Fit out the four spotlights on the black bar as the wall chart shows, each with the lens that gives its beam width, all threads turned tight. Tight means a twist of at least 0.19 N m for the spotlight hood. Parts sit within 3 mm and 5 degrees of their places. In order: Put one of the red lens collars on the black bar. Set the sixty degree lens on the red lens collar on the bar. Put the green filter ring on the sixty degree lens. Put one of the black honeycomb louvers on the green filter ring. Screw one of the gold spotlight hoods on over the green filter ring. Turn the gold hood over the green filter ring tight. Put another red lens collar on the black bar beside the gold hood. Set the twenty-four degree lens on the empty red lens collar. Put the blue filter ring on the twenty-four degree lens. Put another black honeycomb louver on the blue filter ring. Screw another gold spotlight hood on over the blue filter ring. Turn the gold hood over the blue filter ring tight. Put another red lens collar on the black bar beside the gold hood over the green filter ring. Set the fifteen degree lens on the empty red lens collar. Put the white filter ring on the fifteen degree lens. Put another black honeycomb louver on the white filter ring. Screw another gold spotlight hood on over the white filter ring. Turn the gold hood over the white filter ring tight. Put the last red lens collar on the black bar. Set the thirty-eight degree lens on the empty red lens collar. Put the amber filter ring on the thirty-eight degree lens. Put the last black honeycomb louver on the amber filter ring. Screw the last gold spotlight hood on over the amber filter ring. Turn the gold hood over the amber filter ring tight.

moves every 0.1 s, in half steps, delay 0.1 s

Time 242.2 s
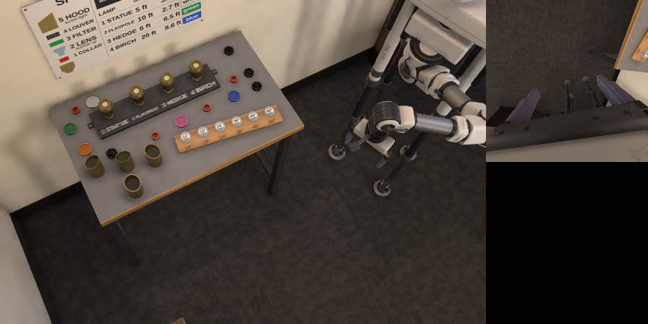C566 R611847413500600500425500566110e696818421

hold
B500501500
B502505500
B504510500
B505515500
B506520500
B508524500
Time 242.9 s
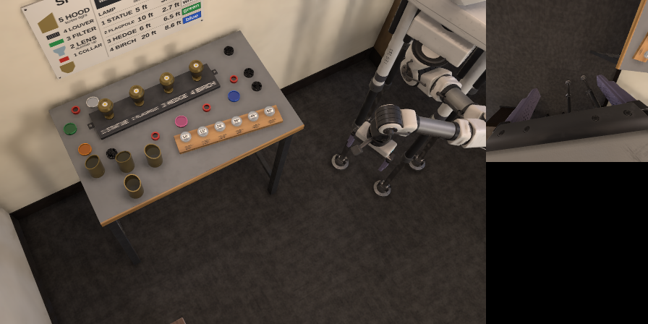C566 R613847410500600500425500566110e698818417

B510528500
B511531500
B512535500
B513538500
B513540500
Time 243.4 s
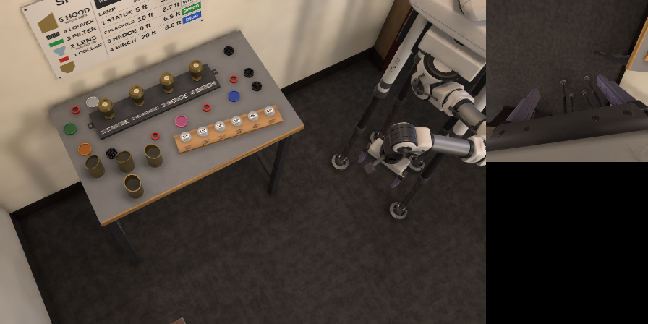C566 R621847396500600499425500566110e707818403

B514541500
B515542500
B515543500
B514544500
B514543500
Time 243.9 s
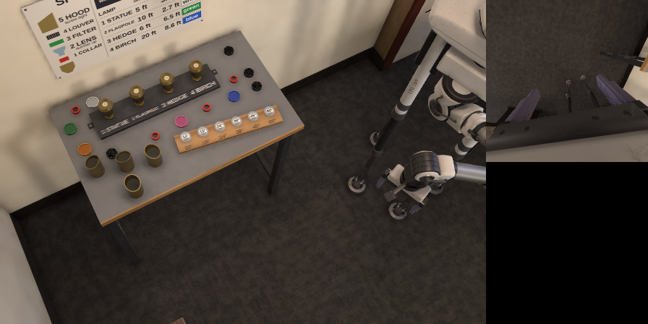C566 R633847375500600500425500566110e718818382

B514542500
B514540500
B513538500
B512535500
B511532500
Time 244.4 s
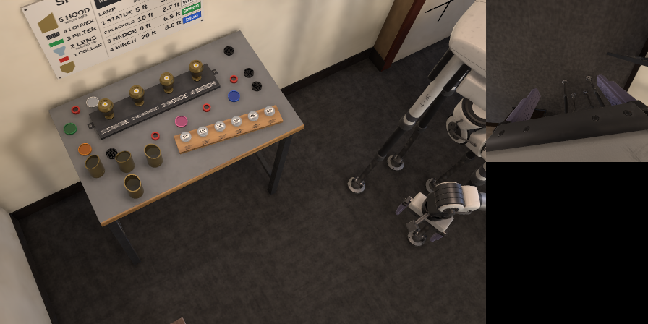C566 R645847354500600500425500566110e730818362

B510528500
B508524500
B506520500
B505515500
B504510500
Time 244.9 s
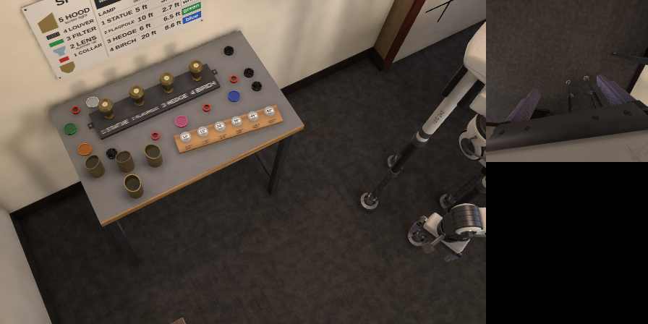C566 R652847341500600500425500566110e738818349

B502505500
B501502500
B502501499
B504502497
B505503494
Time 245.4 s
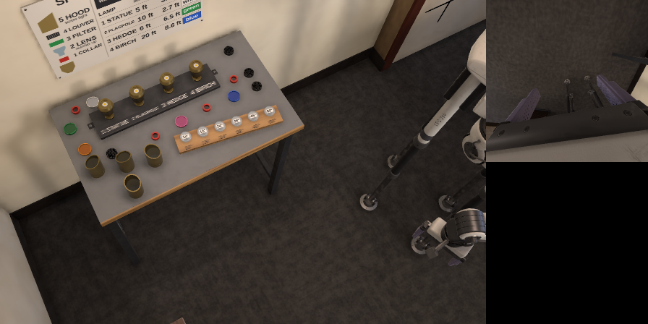C566 R654847338500600499425500566110e739818346

B507503493
B508504492
B509504492
B509505491
B508504492
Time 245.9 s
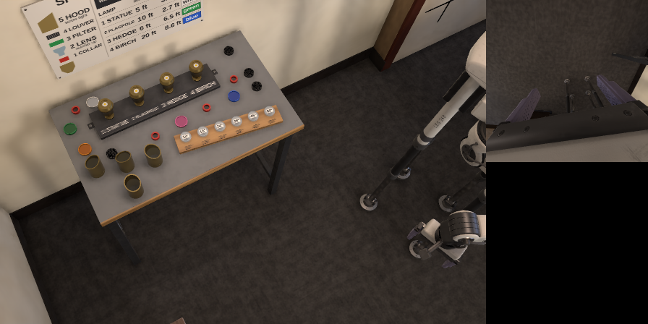C566 R649847337500600500427500568110e734818342

B508504492
B507503493
B505503494
B503502497
hold
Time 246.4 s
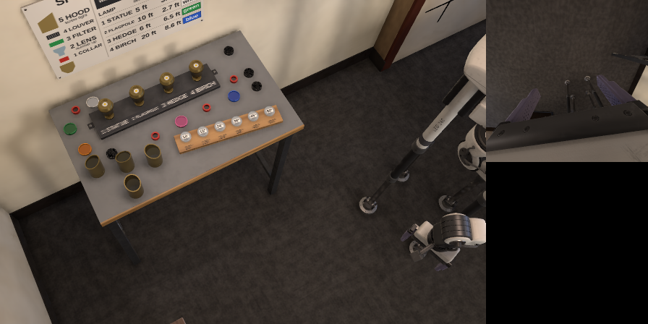C566 R644848335500600500429500570110e730818338

hold
hold
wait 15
B501500500
B506498500
B514494500
